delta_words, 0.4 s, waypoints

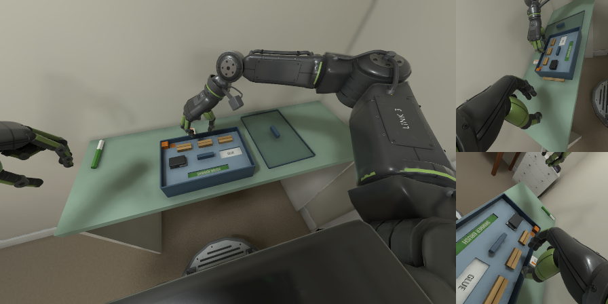R -92 361 376, -3 99 11, -96 0 -28, 45, tips 15 16 124, 24 76 125, 6 77 126, -10 40 66, -21 39 59. L -354 260 158, 1 100 0, -47 1 -88, 37, tips 15 -21 124, 24 -73 125, 6 -73 125, -10 -40 66, -22 -39 60. Base. Head -15 52. Camera 1263, 0 79 62, 100 0 0

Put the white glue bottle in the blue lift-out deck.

R left 48 down 9 away 62 tipaway 0 close 9t500508499i500496500m500495499r499500499l500500500 L right 0 tipaway 0 close 1t500500500i500500500m500500500r500500500l500500500 B500501500
